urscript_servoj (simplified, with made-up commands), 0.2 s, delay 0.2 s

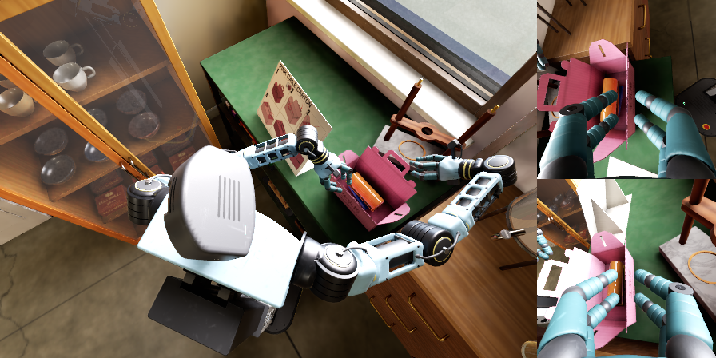R joints 54 51 -23 39 96 -101 22, 542 -444 237, 20 72 -67, 78 -53 -34, 21, tips 19 -19 131, 19 18 131, -19 18 131, -19 -18 131. L joints 49 -7 -57 85 -121 80 -151, 397 -216 237, -8 -62 -78, -78 53 -34, 23, tips 19 20 131, 19 -19 131, -19 -19 131, -19 19 131. Torso joints 867. Base. Camera -10 -177 1065, 37 22 -90, 36 -93 -8
right: servoj([0.9351, 0.8932, -0.3928, 0.6853, 1.6678, -1.7572, 0.3888])
right: rq_move(207)
right: set_thumb([0.019, -0.019, 0.131])
right: set_index([0.019, 0.018, 0.131])
right: set_middle([-0.019, 0.018, 0.131])
right: set_ring([-0.019, -0.018, 0.131])
left: servoj([0.8487, -0.1201, -0.9896, 1.4752, -2.1177, 1.3981, -2.6379])
left: rq_move(203)
left: set_thumb([0.019, 0.020, 0.131])
left: set_index([0.019, -0.019, 0.131])
left: set_middle([-0.019, -0.019, 0.131])
left: set_ring([-0.019, 0.019, 0.131])
set_torso([0.867])
set_base([0.000, 0.000, 0.0000])

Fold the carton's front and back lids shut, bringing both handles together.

right: servoj([0.9579, 0.8742, -0.4017, 0.6433, 1.6561, -1.7605, 0.3713])
right: rq_move(203)
right: set_thumb([0.019, -0.020, 0.131])
right: set_index([0.019, 0.019, 0.131])
right: set_middle([-0.019, 0.020, 0.131])
right: set_ring([-0.019, -0.020, 0.131])
left: servoj([0.8492, -0.1212, -0.9895, 1.4734, -2.1170, 1.3981, -2.6389])
left: rq_move(202)
left: set_index([0.019, -0.020, 0.131])
left: set_middle([-0.019, -0.020, 0.131])
left: set_ring([-0.019, 0.020, 0.131])
set_base([0.000, 0.000, 0.0003])
